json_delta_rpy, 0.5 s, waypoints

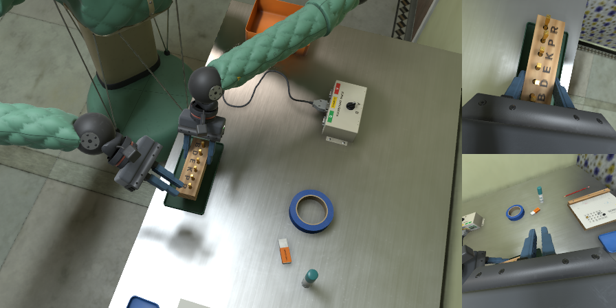R 818 -202 210, 71 48 -51, 56 -83 1, 11. L 708 -89 57, 34 -36 -87, -73 -69 -1, 52. Camera 1224 -324 1194, -37 25 -89, 52 85 1

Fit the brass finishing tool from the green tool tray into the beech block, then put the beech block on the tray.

{"right": {"position": {"x": 0.1, "y": 0.7, "z": -0.4}, "rotation": {"roll": 0.4, "pitch": 0.3, "yaw": -0.1}}, "left": {"position": {"x": -4.6, "y": 0.3, "z": -22.0}, "rotation": {"roll": -0.1, "pitch": -0.1, "yaw": 0.1}, "grip": 0.35}}
